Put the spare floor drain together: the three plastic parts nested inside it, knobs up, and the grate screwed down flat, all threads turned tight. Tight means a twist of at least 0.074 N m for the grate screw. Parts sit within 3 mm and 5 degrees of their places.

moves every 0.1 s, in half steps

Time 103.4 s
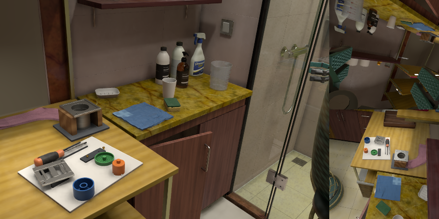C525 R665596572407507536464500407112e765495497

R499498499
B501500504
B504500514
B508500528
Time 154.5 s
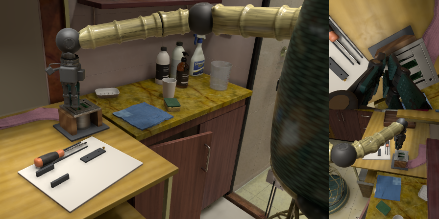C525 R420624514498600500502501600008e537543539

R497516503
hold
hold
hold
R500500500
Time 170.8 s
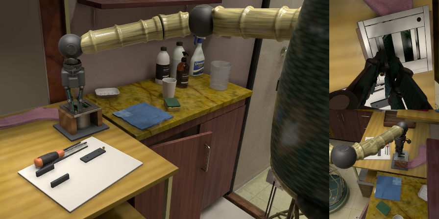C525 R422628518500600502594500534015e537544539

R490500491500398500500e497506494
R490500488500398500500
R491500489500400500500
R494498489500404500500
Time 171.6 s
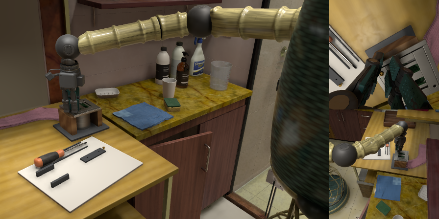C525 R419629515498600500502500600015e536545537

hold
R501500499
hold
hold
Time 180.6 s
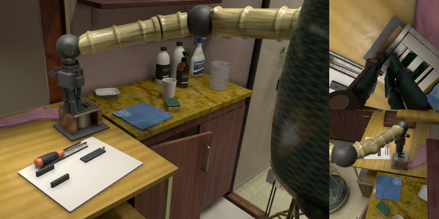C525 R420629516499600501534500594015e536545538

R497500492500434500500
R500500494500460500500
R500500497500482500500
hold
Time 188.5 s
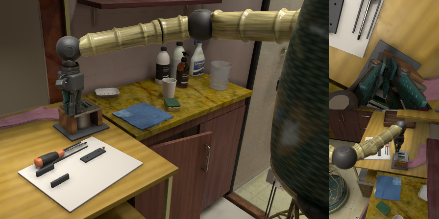C525 R421629511499600498419500559008e537548538

R492498509501580501500
R496498507501558501500
R499498504501530501500
R500498503500510500500
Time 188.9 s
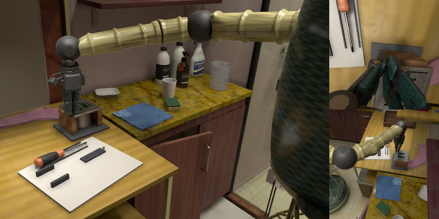C525 R420629512498600499446500584008e537549538

hold
hold
R500498500500498500510
R499498499500494500506
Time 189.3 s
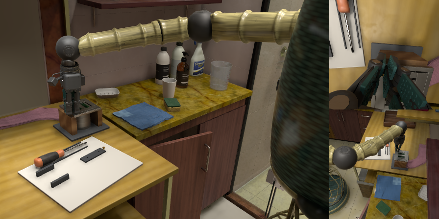C525 R420629513498600499446500584012e537549538

R501498496500478500500
R504500493501456499500
R508500491503430500500
R509498490500408500500
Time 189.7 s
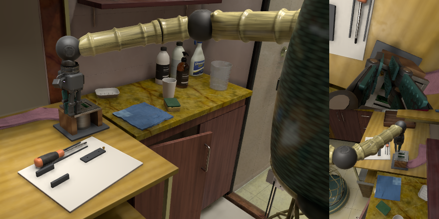C525 R421629512499600499423500564014e537548538

R512500492500398500500
R514500497500396500500e505502507
R514500499500394500500e510502509
R514498502500394500500e506500508
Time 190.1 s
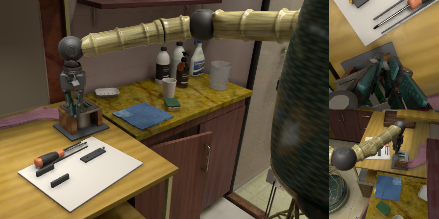C525 R424629511500600498400500492014e538548539

R513498504501396499500
R512500505501398499500
R509500508499398499500
R509498511499400499500
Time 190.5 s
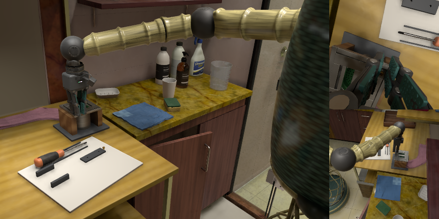C525 R426629512502600499442500419014e539547541

R508498512500400500500
R503500511500398500500e503502503
R502500513500398500500
R499500513501400499500
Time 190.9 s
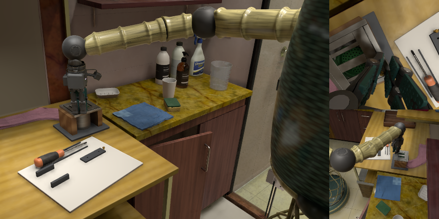C525 R427629515502600500513500401014e540546542

R496498513501398499500
R495500509500398500500
R492500509500398500500
R491500510500398500500e496504496
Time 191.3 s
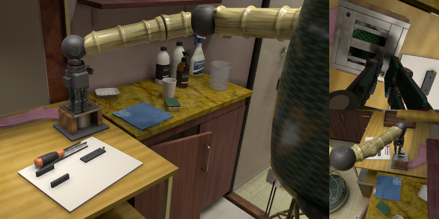C525 R426629517501600502572500430014e540544541

R489498506500400500500
R489500503500400500500
R486498501500398500500
R487500499500398500500
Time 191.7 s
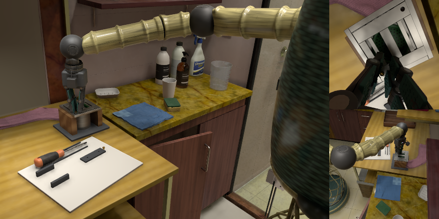C525 R423629518500600502600500508014e538544540

R489498498500400500500
R488498495503400500500
R488498492501398501500e494504495
R491500489500398500500e494508495
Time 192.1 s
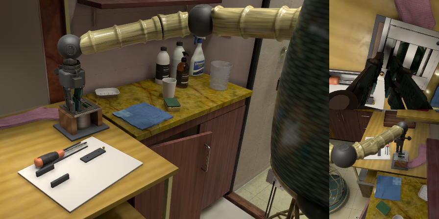C525 R421629517498600501567500574014e537544539

R494500489501400499500e493504493
R494498489500402500500
R497500489500420500500
R500500492500444500500
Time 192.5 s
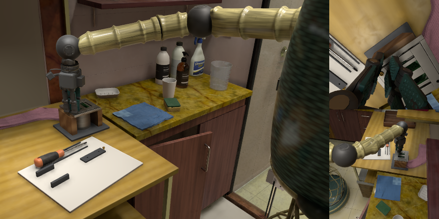C525 R420629515498600500510500600014e536545538

R501500496500470500500
hold
R500500500500498500500
hold
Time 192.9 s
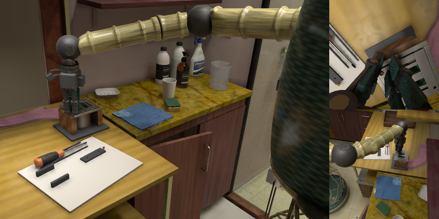C525 R420629515498600500500500600014e536545538

hold
R500498500
R500498503500500500486
hold
hold
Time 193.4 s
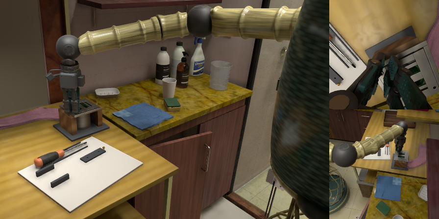C525 R420629515498600500500500600008e536545538

hold
R500498503500504500500
R500498506500522500500
R500498508501544501500
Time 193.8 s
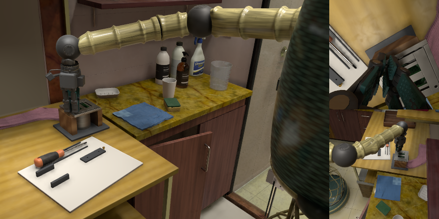C525 R420629515498600500507501600007e536545538

R503498511503570500500
R503498514500590500500
R506498514500600500500e506504505
R509498514500604500500
